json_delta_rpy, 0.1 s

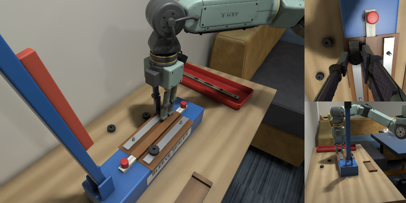R 694 119 92, 0 1 -100, -100 -7 -1, 24. Base. Camera 394 417 461, 58 -51 -63, -67 -74 -2

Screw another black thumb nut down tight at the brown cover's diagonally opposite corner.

{"arm": {"rotation": {"roll": 0.0, "pitch": 0.0, "yaw": -2.2}, "grip": 0.32}}
